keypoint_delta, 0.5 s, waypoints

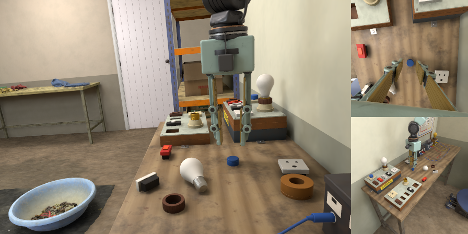R 125 215 611, 0 100 1, 95 1 -31, 45. Base. Camera 294, -2 25 97, 100 9 0

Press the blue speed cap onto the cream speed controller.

R502529494500500497500499496 B500500500
